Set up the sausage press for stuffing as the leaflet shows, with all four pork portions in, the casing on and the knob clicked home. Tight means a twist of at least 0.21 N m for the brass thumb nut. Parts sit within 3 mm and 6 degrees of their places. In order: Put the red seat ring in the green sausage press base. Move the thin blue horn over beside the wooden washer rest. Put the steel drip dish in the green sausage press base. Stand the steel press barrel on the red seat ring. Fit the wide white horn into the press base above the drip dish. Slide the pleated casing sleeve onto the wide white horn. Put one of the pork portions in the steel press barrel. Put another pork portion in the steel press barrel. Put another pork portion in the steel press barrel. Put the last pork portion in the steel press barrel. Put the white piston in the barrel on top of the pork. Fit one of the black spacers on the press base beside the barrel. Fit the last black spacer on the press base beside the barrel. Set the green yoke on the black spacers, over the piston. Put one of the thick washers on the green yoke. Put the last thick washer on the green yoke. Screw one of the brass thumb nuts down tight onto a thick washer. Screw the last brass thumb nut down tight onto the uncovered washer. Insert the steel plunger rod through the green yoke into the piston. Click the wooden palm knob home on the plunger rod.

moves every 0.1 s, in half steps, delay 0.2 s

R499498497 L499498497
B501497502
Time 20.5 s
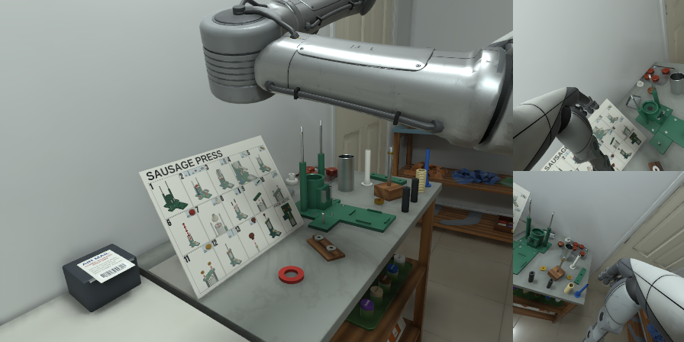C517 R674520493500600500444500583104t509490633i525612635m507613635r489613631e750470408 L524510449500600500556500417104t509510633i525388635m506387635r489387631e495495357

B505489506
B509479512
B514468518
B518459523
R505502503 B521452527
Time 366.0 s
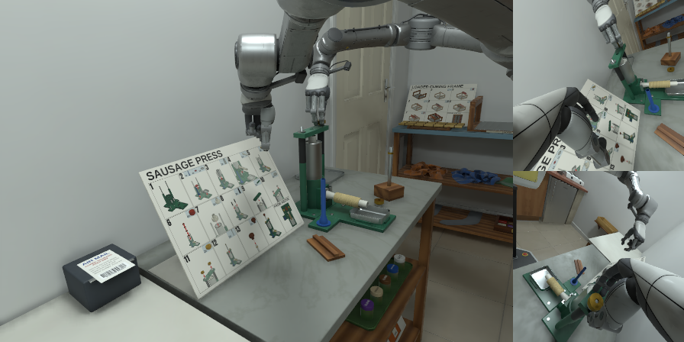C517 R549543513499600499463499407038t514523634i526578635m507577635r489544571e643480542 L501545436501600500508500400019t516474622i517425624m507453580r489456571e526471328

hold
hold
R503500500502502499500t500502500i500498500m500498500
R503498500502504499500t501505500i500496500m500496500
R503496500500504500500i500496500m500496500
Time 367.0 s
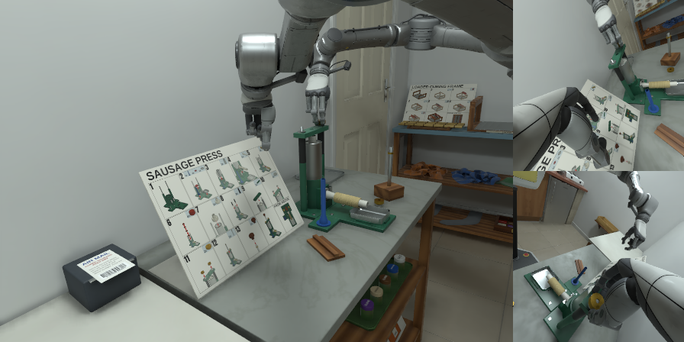C517 R549543513500600500460500408027t515528634i526571635m506572635r489544571e642481542 L502545436501600500508500400019t516474622i517425624m507453580r489456571e526471328

R503498500498514501500t501516496i499494498m500493497r500500498
R504498502500526500500t503532490i498487496m500486494r500500497
R504498502500548500500t504533488i497485495m499485494r500500497e528464503
R503498500500568500500t503528490i498487495m499486494r500500497
R503498500501576502500t503532488i497484494m499483493r500500497
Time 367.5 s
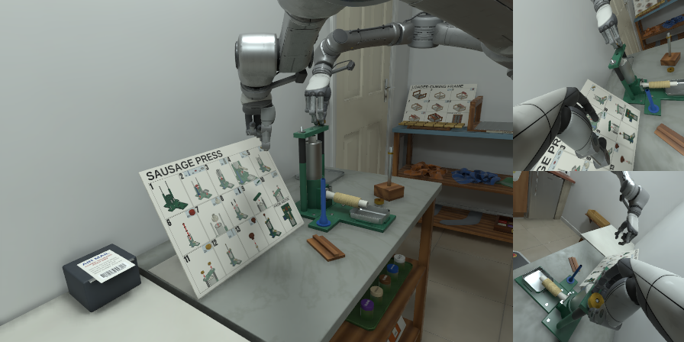C517 R549543513500600500445500416023t515531634i526569635m507570635r489544569e645479543 L502545436501600500508500400019t516474622i517425624m507453580r489456571e526471328

R503498500501576502500t504535485i497482493m500482492r500500497e515406470
R503498500501566502500t504539483i496480493m499480491r500501497
R501498502501556502500t504539482m499480491r500501497
R504498502500554500500t504536485i497482494m499482492r500501497e497464480
R506500501500562500500t502530488i498486495m500486494r500501497e512530521
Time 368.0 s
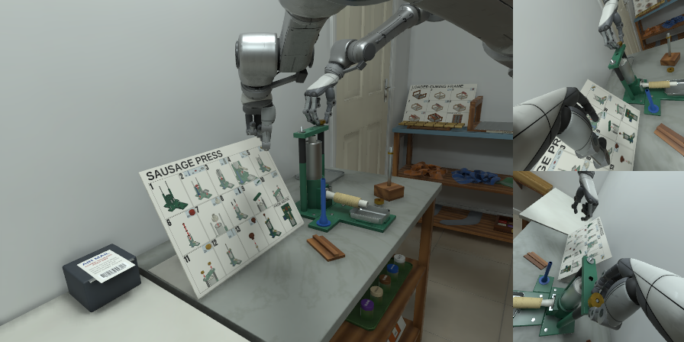C517 R549543513501600500406501466022t515531634i526569635m506570635r489544565e651457538 L502544436501600500508500400019t516474622i517425624m507453580r489456571e526471329

R504500502500572503500t502529489m500485494r500501497
R504498502500578503500t503533486i497484494m499482492r500501498
R504498502501580502500t503537484i497482493m499480491r500501499
R502498503503580500500t504538483i497481493m499479490e455502482
R502498503500578500500t503538483
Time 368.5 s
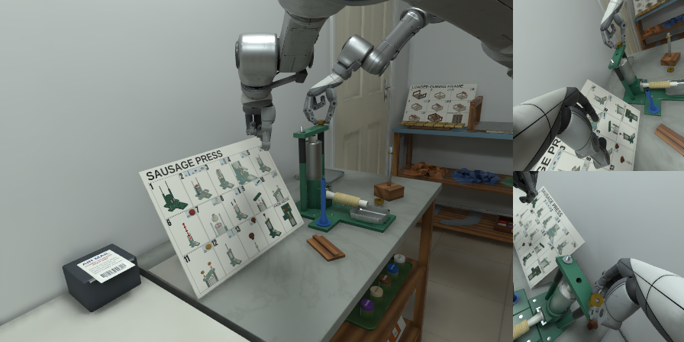C517 R549543512500600499404500528022t516532634i526568635m506571635r489546560e652458538 L502544436501600500508500400019t516474622i517425624m507453580r489456571e526471329

R504498502500578500500t503538483e439486461
R504498502502578499500t503538482
R504498502502578499500t503538483
R505498503502576499500t503538483e435494452
R505498503502558499500t504538482
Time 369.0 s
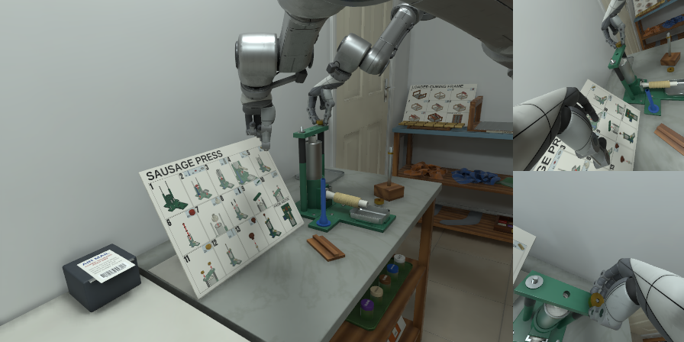C517 R549543512499600500446500584020t516532634i528567635m507570635r489546560e638456531 L501545436501600500508500400019t516474622i517425624m507453580r489456571e526471329

R505498503502538499500t504539482
R505498503502522499500t504539482
Rt504539482
Rt504539482
R508498504t504539482
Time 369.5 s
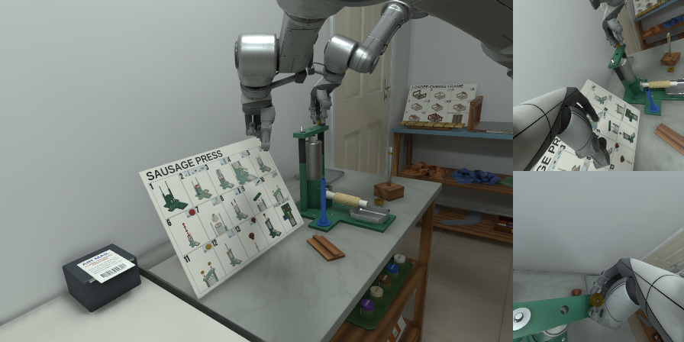C517 R549543512500600500481499598021t515531634i529566635m507570635r489546560e628455523 L501545436501600500508500400019t516474622i517425624m507453580r489456571e526471329

Rt504539482
Rt504539482
Rt504539482
Rt504539482
Rt504539482
Rt504539482 Lt499502503i500495504m499500504
Rt504539482 Lt497512510i501484511m498495524
Rt504539482 Lt495525512i504472511m498477544
Rt505539482 Lt494530508i506471506m501443548
Rt505539482 Lt496524501i505485501m502440531
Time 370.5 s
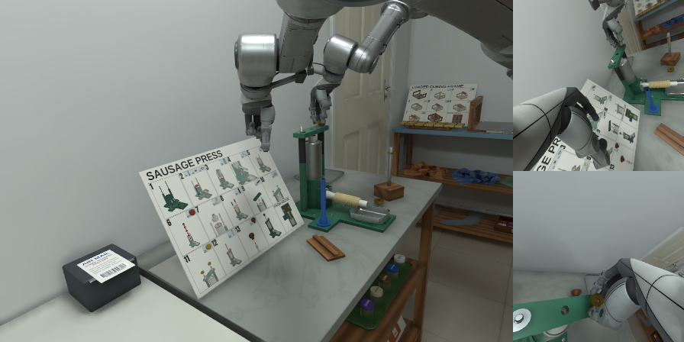C517 R549543512500600501482499598021t515531634i529566635m507571635r489546560e628455523 L501545436501600500508500400026t515478626i517418629m506454587r489456571e526471329

Rt505539482 Li505492499
Rt505539482 Lm501482500
Rt505539482
Rt503531488i496487495m499484493 L507498502t500497501i500502501m500502500
Rt501511497i498496499m500494498 L517498509500498500500t501494501i500506501m500507500
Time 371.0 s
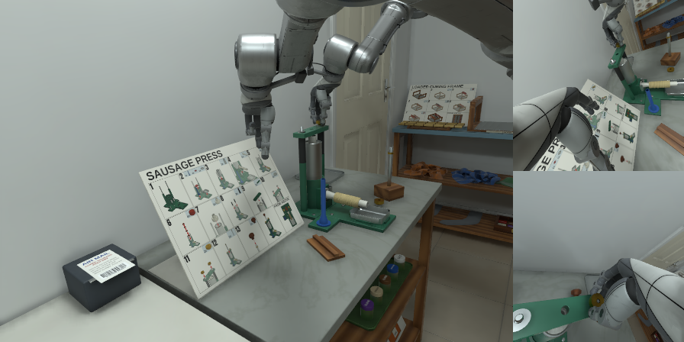C517 R549543512500600501482499598021t515531634i529566635m507571635r489546560e628455523 L501545436501600500508500400104t509509633i525388635m507390636r489456571e526471329

R508494504t500499500i500501500m500500501 L533496520500496500500t501491500i500509500m500511500
R508492504m500501500 L550496532500494500500t502490500i500510500m500511500
R507490502 L563498542500492500500t501491499i500509499m500511500
R504478499t500501499i500500499m500502499 L577498549500488500500t501491500i500510500m500511500
R503466500t500499500i500502500m500503500 L584500556501488502500t502490500i500510500m500511500
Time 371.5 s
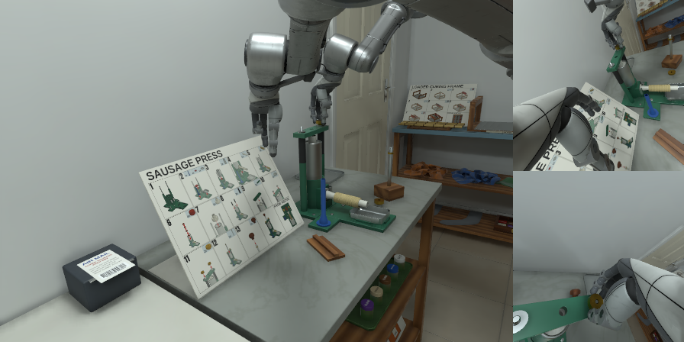C517 R549542513500600501483499598026t515528634i529568635m507571636r489546560e628455523 L507544440501600500511500401086t510500634i526398636m507399635r489456571e525471331

R508454504498494501500t499495500i499507500m500507500r500499503 L588500558501488502500t502490500i500511500m500511500
R515452513498490501500t499492500i498511501m500509500r500499506e533474507 L590500559500486500500t502490500i500505500m500505500e476510573
R531466527500480500500t499493500i498510500m500508500 L591502561500486500500t501496500i500505500m500504500e475512585
R544486540499472498500i498506500m500504500r500499506 L592508560500488500500t500497500i500504500e476518593
R550498547499466498500m500501500r500499505 L590520559502488499500t500499500i500502500m500503500e479526600
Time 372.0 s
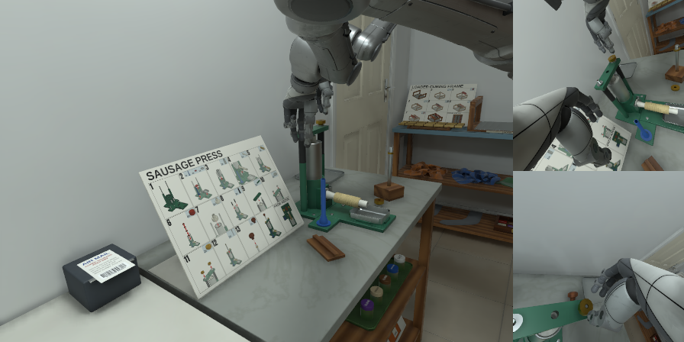C517 R551533514499600500479500598036t514524634i528574635m507578635r489545563e633449523 L529545455500600500523500403056t513486634i525413635m507415635r489456571e519473344

R553504552500464500500m500499500r500498504 L586528558502486499500t500493499i500504499m500504499r500500498
R555504551500462500500 L582540553500486500500t500499500i500501500m499500500r500501500
R554504549498462501500r500499501 L579548550500486500500m500499500
R554504549498462501500r500500501 L574558549500486500500r500500501e503556614
R555504551500464500500 L570566544501488502500e513564611
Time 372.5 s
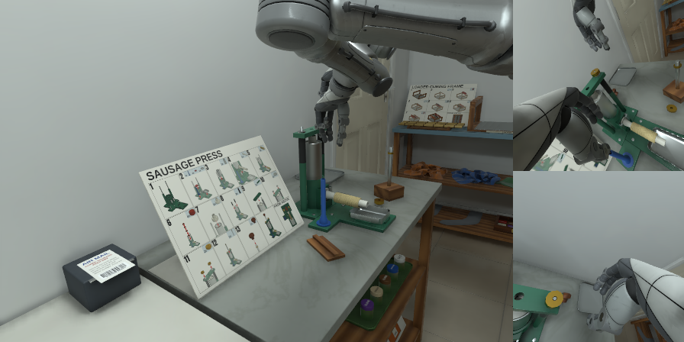C517 R563532527500600501449500586045t514520634i526580635m507581635r489543571e655450536 L552551470500600500535500406046t514480633i525417635m507418635r489456570e515481372

R555504551500464500500 L567568544501488502500e518568605
R554504549498462501500 L565570541500488500500e526570599
R554504549498462501500i499501500 L565570541500488500500e534572595
R554504549500464500500 L565570541501488502500e540570590
R553504548500464500500e569512497 L565570541503486500500e548570584
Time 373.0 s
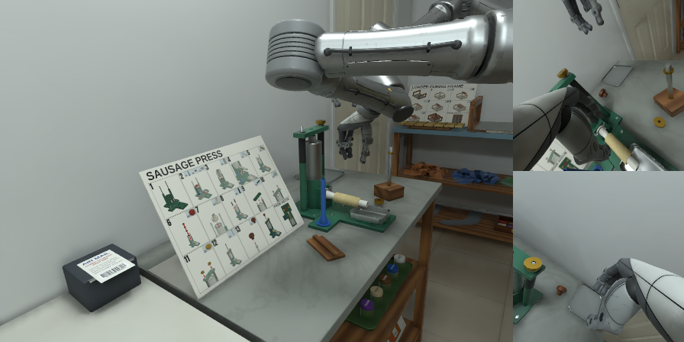C517 R577534541500600500422500563045t514520634i526580635m507581635r489543571e682457544 L571569483500600499547499411049t513482634i526417635m507417635r489456571e518497401

R551502549499462498500 L565570541502486499500
R551500549499462498500 L561566539500488500500
R553504548500464500500 L557566534501490502500
R551502546500464500500 L545558528501492502500e551554546
R549502546502464499500 L532554518502494499500e538542529
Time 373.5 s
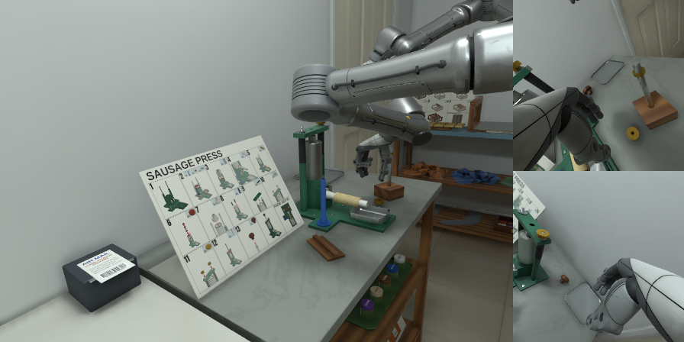C517 R592535555501600500405501532045t514520634i525581635m507581635r489543571e701460543 L588588495500600499557499418049t513482634i526417635m507417635r489456571e532516424

R542500541502468499500 L517546509502496499500
R536502533500472497500 L507536502
R530500525500478497500 L502522499
R521500517500484500500 L500514497
R515498509500490500500 L503506498
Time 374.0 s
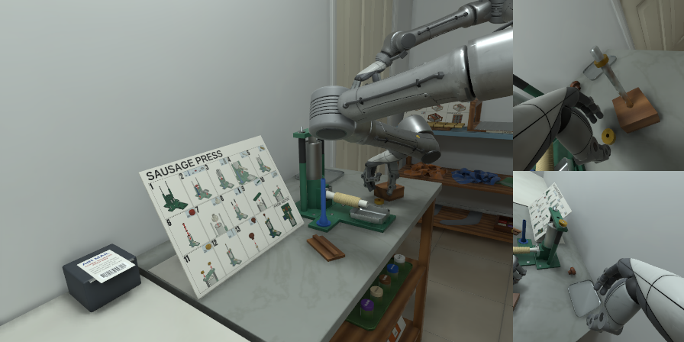C517 R604537567500600500400500502045t514520634i525581635m507581635r489543571e710463542 L596602500500600499561499421049t513482634i526417635m507417635r489456571e541527431

R508498504500494500500 L502502499500498500500
R506498501 L500500497
R503498500502498499500
hold
L499498498
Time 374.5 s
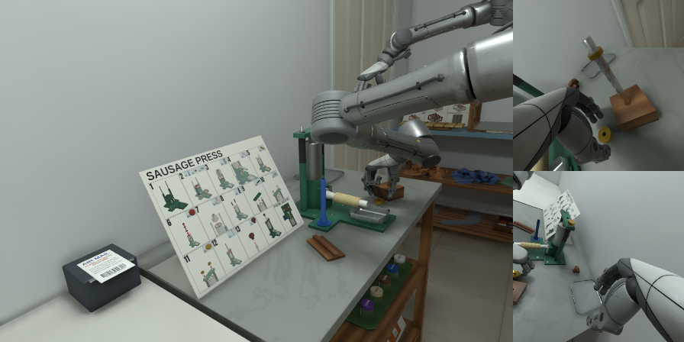C517 R608537571500600500400500493045t514520634i525581635m507581635r489543571e711464543 L596605500500600499562499422049t513482634i526417635m507417635r489456571e542529431

hold
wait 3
R501498494
R499496493
R499494493 L499498496
hold
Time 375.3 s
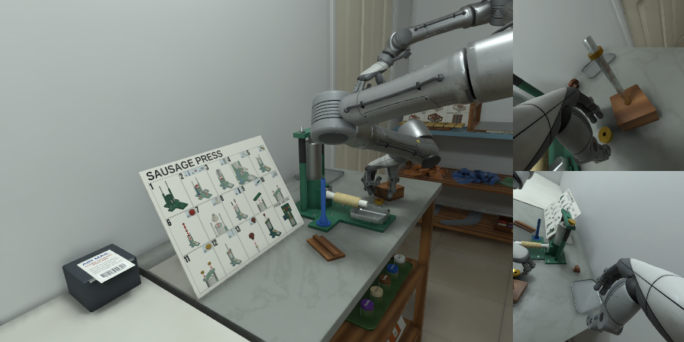C517 R608537571500600500400500492045t514520634i525581635m507581635r489543571e711464543 L596605500500600499562499422049t513482634i526417635m507417635r489456571e542529431

hold
L499500498
L498508497503500500500
L495516497
L496522495
L498522497e502506499
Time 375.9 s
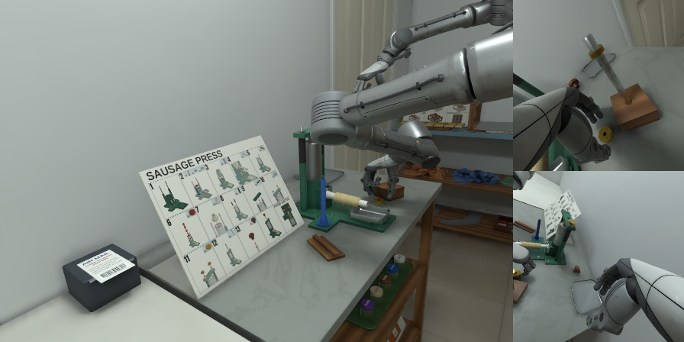C517 R608537570500600500400500492045t514520634i525581635m507581635r489543571e711464543 L595606500500600500562500422049t513482634i526417635m507417635r489456571e541530430

L499516496e503504500
L500508497
L500504497
hold
hold
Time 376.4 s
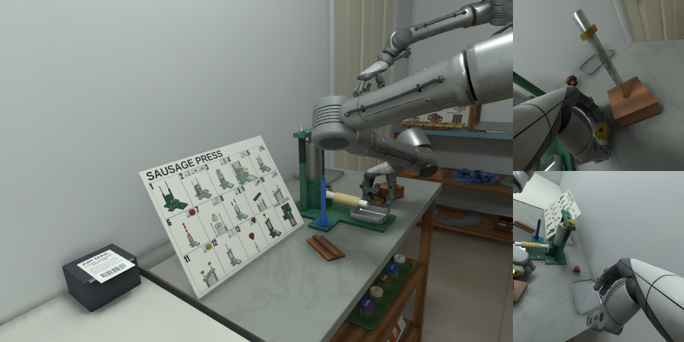C517 R608537570500600500400500492045t514520634i525581635m507581635r489543571e711464543 L595610500500600500562500421049t513482634i526417635m507417635r489456571e542532430

Lt500498500i500502500m500502500
Lt501495500i500505500m500505500
Li500505500
Lt501496500i500505500m500505500
Lt501496500i500505500m500505500
Li500505500m500505500
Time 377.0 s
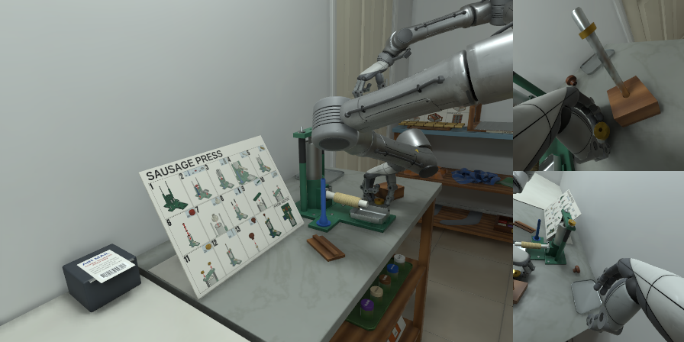C517 R608537570500600500400500492045t514520634i525581635m507581635r489543571e711464543 L595611500500600500562500422042t514478634i525421635m507421635r489456571e542533430

Lt501497500i500505500m500505500
Lt501497500i500505500m500505500
Lt501497500i500505500m500505500
Lt501497500i500506500m500505500
Lt500500501i500501500m500505500
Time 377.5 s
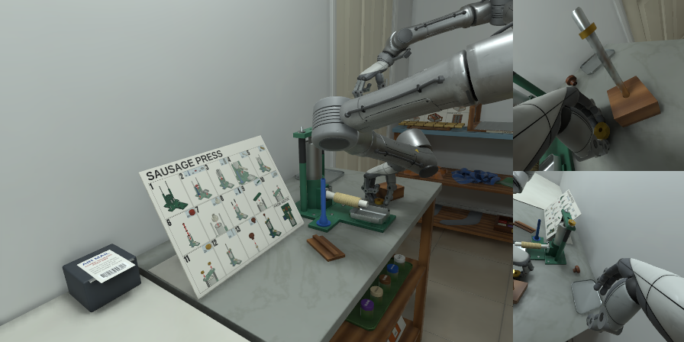C517 R608537570500600500400500492045t514520634i525581635m507581635r489543571e711464543 L595611500500600500562500422030t515474634i526428636m507428635r489456571e542533430

Lt500497499i500502499m500501499
Lt501490498i499504498m500503498r500500498
Lt501486497i499506498m500504498r500500497
L500496497t501490498i499505499m500503499r500500497
L500482497t501489498i499506499m499504499r500500497
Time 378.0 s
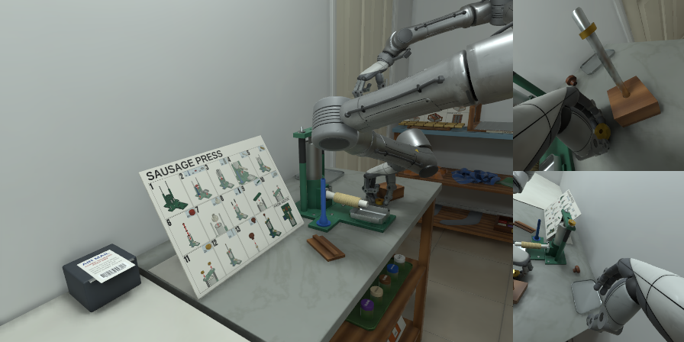C517 R608537570500600500400500492045t514520634i525581635m507581635r489543571e711464543 L595611500500600500562500422025t515473634i526431635m507432635r489456571e542533430

L499466498t500490497r500500497
L496454498500498500500t501488497i499508498m500506498r500500497
L489444496500494500500t501488497i499509498r500499497e486464501
L478434494500486500500t501488497m500506498r500499497e486460501
L467424493500478500500t501486497i498510498r500499497e482458496
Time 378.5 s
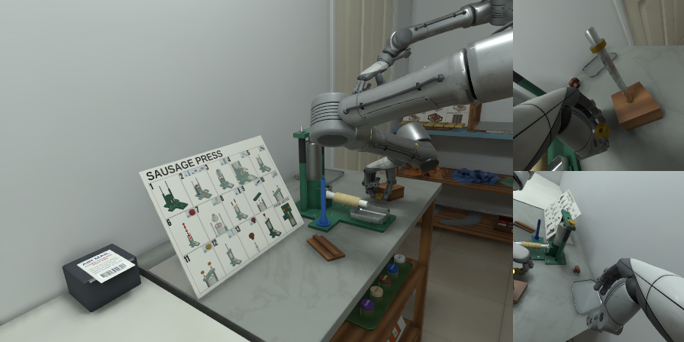C517 R608537570500600500400500492045t514520634i525581635m507581635r489543571e711464543 L594605500500600501562500422024t515471634i526430636m506432635r489456566e540530430

L455416492500472500500t501484496i498510497m499507498r500499497e482458494
L449410489498468501500t501483495i498511496m500507497e480454490
L446408489498466501500t501483495r500499498e480448490
Re491496502 L446408489498464501500t501483496r500499499e484444492
L445408492500464500500t501483495i498510497m500506498e488414497
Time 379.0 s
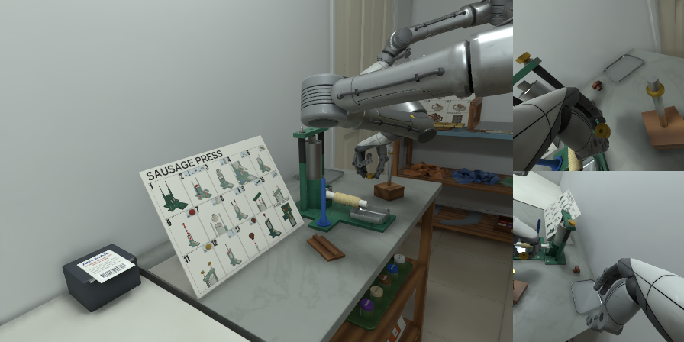C517 R608537570500600500400500492045t514520634i525581635m507581635r489543571e711464543 L584584498500600501577500437023t515471634i526432636m506433635r489455561e535518428

Re491494502 L445408492500466500500t501482495e492380499
L446406489498466501500t501482495e499370496
L446406489498466501500t501483495e505380491
L444404490498464501500t501483495e508386484
L444404490497464500500t501483495e511398481
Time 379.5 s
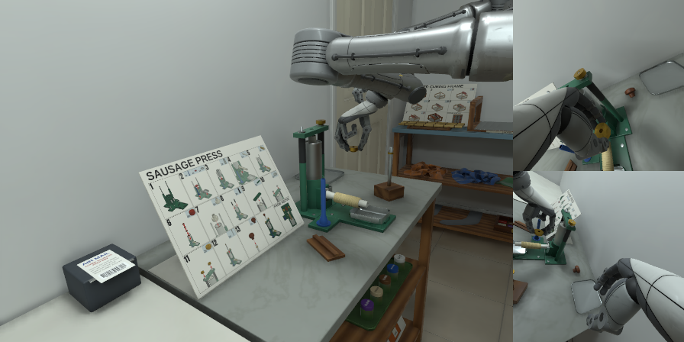C517 R608537570500600500400500492045t514520634i525581635m507581635r489543571e711463542 L570560496500600501594500465023t515471634i526431636m507433635r489454560e531493425

L446406489499466498500t501483496e517400479
L444408490500466500500t501483496e520410480
L441414490498464501500t501483496e525416480
L437426488498464501500t501483495e520438484
L429458487500466500500t501483495e506476488
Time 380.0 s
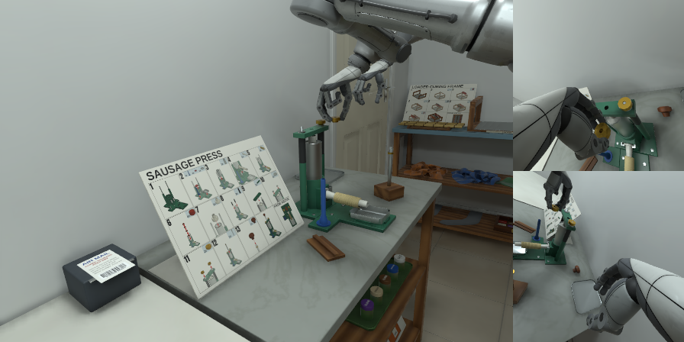C517 R608537570500600500400500492045t514520634i525581635m507581635r489543571e711463542 L555536494500600501600500496023t515471634i526431636m507433635r489454560e534465419

L423494486500468500500t500483496e501492494
L429520487498472501500t500483496e504496502
L446530489500478503500t500483496e501508507
L468534492501486502500t500483495e495520509
L486530495501494502500t500483495
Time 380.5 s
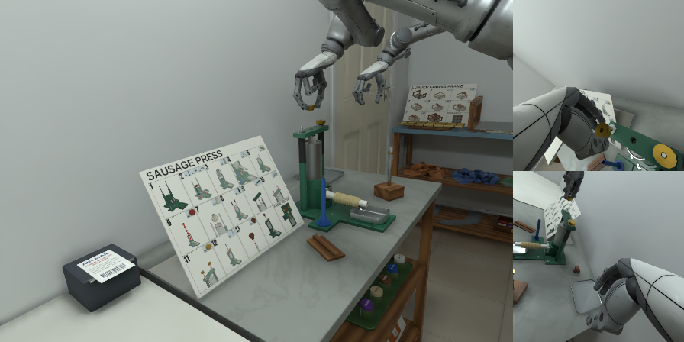C517 R607537570500600500400501492045t514520634i525581635m507581635r489543571e711463542 L536528492501600500596499527022t515471634i526431636m507434635r489454560e536456415

L495522497t500483495
L499514496500498500500t500483495
L499506496t500483495
L499502496t500483495
L500500497501500502500t500483495
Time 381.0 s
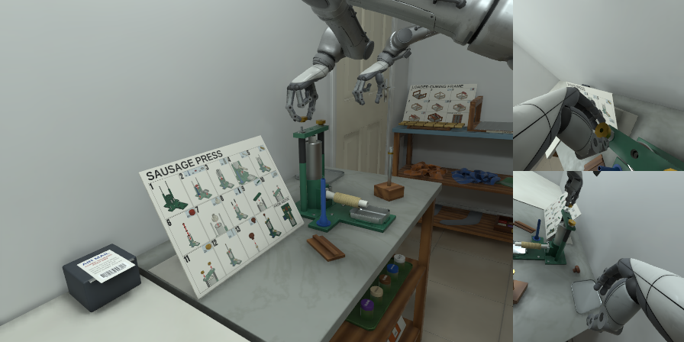C517 R608537570500600500400500492045t514520634i525581635m507581635r489543571e711463542 L531536491500600500594500534022t515471634i526431636m507434635r489454560e535460416

Lt500483495
L500498497t500483495
Lt500483495
Lt500483495
Lt500483495
Lt500483495
L501498494500500503500t500483495m500505498
L498500491t500483495
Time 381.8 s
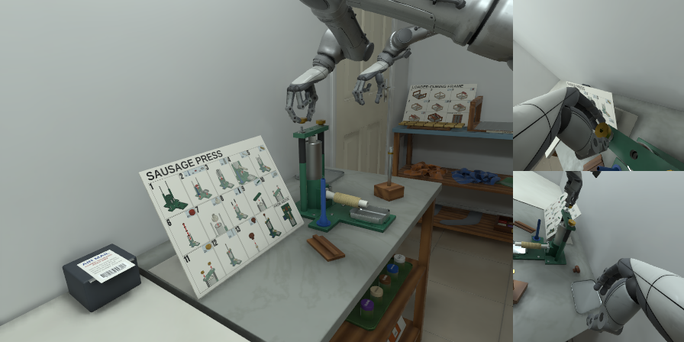C517 R608537570500600500400500492045t514520634i525581635m507581635r489543571e711463542 L531537491500600500594500534022t515471634i526431636m507434635r489454560e535460416

L500500490499500506500t500483495
L500500490499500506500t500483495
L499502493t499483495
L499502496t499483495
L500504497t499483495
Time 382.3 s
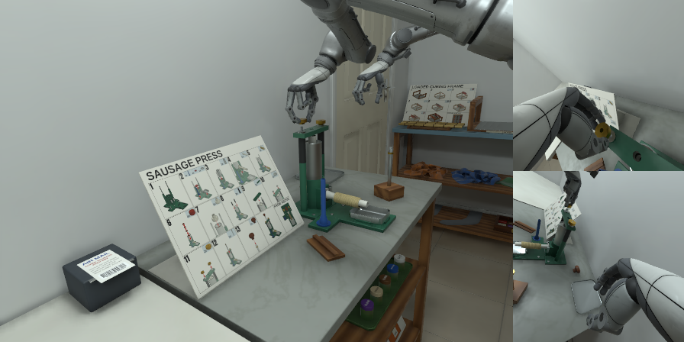C517 R608537570500600500400500492045t514520634i525581635m507581635r489543571e711463542 L531537490496600499594504534022t515471634i526431636m507434635r489454560e535460416

L500504497t499483495
L500504497t499483495
L500504497t499483495
L502504496t499483495
L502504496t499483495
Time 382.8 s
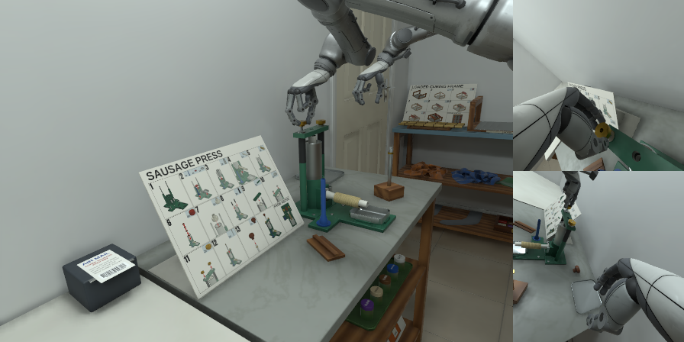C517 R608537570500600500400500492045t514520634i525581635m507581635r489543571e711463542 L530539490496600499594504534022t515471634i526431636m507434635r489454560e535461416

L502504499500500497500t499483495
L500504500501500494500t499483495
L501502502501500494500t499483495
L503502500501500494500t499484495
L503504500t499484496
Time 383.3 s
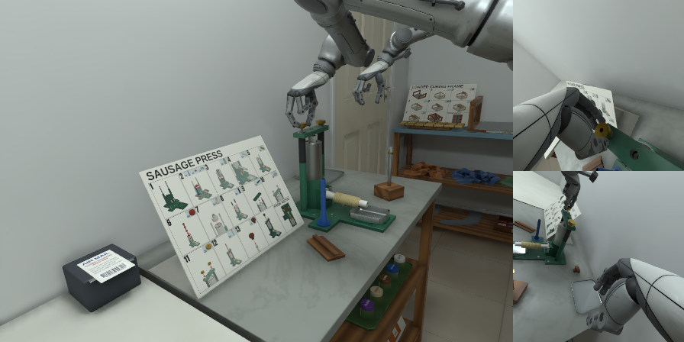C517 R608537570500600500400500492045t514520634i525581635m507581635r489543571e711463542 L531540490498600499594502534022t515470634i526431636m507433635r489454560e534462417

L502504499t499484496
Lt499485496
L503500500t499485496
L502498499t499484496
Lt499484496
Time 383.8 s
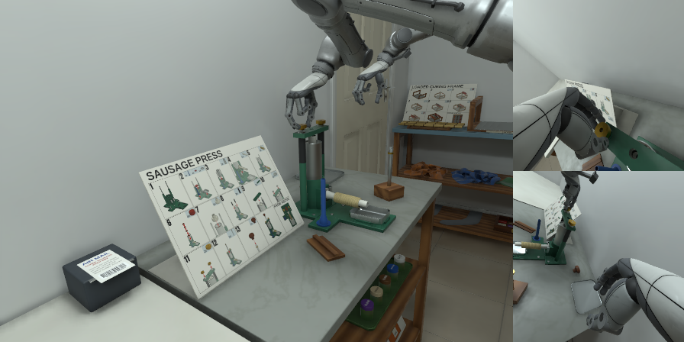C517 R608537570500600500400500492045t514520634i525581635m507581635r489543571e711463542 L531541490500600499594500534022t515470634i526430636m507433635r489454560e534463417

Lt499484496
Lt498484495
Lt498484495
Lt498484495
L503498500502502499500t498485496
L503498500502512499500t498486496i499511497
L503498500500526500500t498486496
L503498500500544500500t498486496
L504498502502564499500t498487496
L503498500502584499500t498487496m500505498e465504433
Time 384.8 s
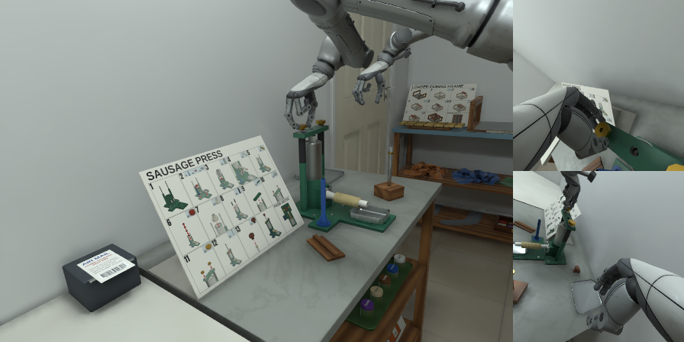C517 R608537570500600500400500492045t514520634i525581635m507581635r489543571e711463542 L530541490500600499597500525022t515470634i526431636m507433635r489454560e533463415

L503498500502598499500t498487496i498510497
L506498501502606499500t498486496e460516410
L506498501502606499500t498487496
L506498498503606498500t498487496e470520417
L506498498502606496500t498486496
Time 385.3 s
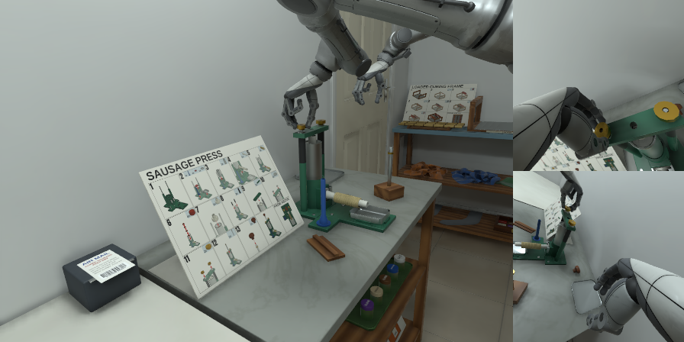C517 R607537570500600500400501492045t514520634i525581635m507581635r489543571e711464542 L530541490500600499586500450023t515470634i526431636m507433635r489454560e524464396

L508498497502596499500t498487496
L508498497502584499500t498487496e506480485
L508498497500578497500t498487496
L506498498500572497500t498487497e499508508
L505498496500570497500t498487497e478564507
